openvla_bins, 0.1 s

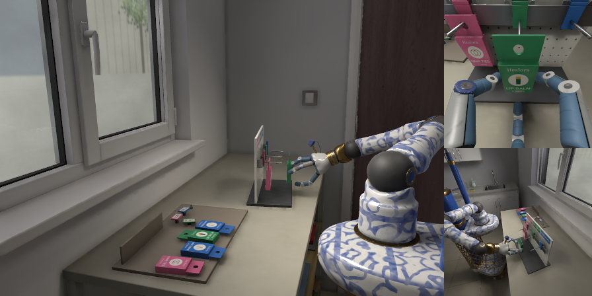R 291 104 1468, -89 39 24, 36 26 89, 64, tips 0 -37 147, 33 20 147, -39 22 146. Base. Camera 1351, -2 -98 -21

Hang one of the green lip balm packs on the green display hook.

121 127 129 128 129 129 89 128 128 128 128 128 128 128 128 128 128 128 128
